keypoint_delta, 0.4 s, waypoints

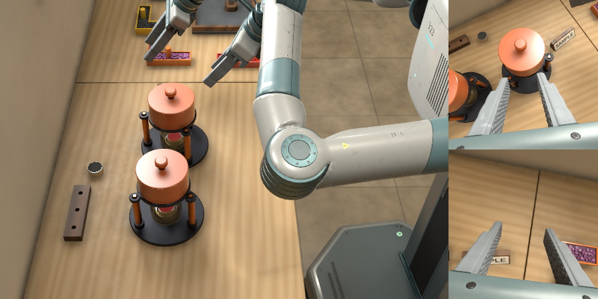R -195 981 1284, -58 82 -3, -5 0 100, 64. L -17 842 1012, -52 83 18, 33 0 94, 42. Base. Camera 1122, 1 73 68, 100 -1 0

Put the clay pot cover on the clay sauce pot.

done
